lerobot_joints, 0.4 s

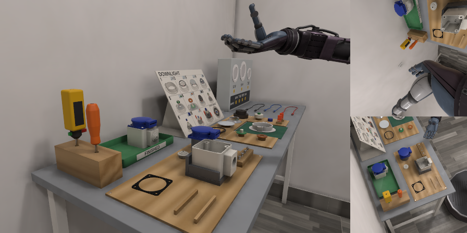R joints 103 64 -89 110 0 20 -75, 514 -85 382, 31 67 68, 24 63 -73, 81, tips 13 -10 103, 18 89 104, 3 90 105, -11 90 102, -24 88 86. Torso joints 547. Base. Camera 131 372 283, 80 -56 -23, -57 -82 0
{"j1.pos": 102.8, "j2.pos": 63.6, "j3.pos": -89.1, "j4.pos": 109.9, "j5.pos": -0.5, "j6.pos": 19.7, "j7.pos": -75.4, "grip.pos": 100, "thumb_x.pos": 12.6, "thumb_y.pos": -10.4, "thumb_z.pos": 103.3, "index_x.pos": 17.7, "index_y.pos": 89.0, "index_z.pos": 104.3, "middle_x.pos": 3.3, "middle_y.pos": 89.6, "middle_z.pos": 105.3, "ring_x.pos": -10.5, "ring_y.pos": 89.9, "ring_z.pos": 102.2, "little_x.pos": -23.6, "little_y.pos": 87.9, "little_z.pos": 85.7, "t1.pos": 547.1, "forward.pos": 0.0, "left.pos": 0.0, "turn_left.pos": 0.0}

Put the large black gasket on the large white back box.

{"j1.pos": 92.5, "j2.pos": 58.9, "j3.pos": -82.4, "j4.pos": 108.0, "j5.pos": 36.6, "j6.pos": -6.7, "j7.pos": -42.2, "grip.pos": 100, "thumb_x.pos": 12.5, "thumb_y.pos": -10.3, "thumb_z.pos": 103.3, "index_x.pos": 17.8, "index_y.pos": 89.0, "index_z.pos": 104.3, "middle_x.pos": 3.3, "middle_y.pos": 89.6, "middle_z.pos": 105.3, "ring_x.pos": -10.6, "ring_y.pos": 89.9, "ring_z.pos": 102.2, "little_x.pos": -23.6, "little_y.pos": 87.8, "little_z.pos": 85.8, "t1.pos": 547.1, "forward.pos": -0.1, "left.pos": -0.1, "turn_left.pos": 0.0}
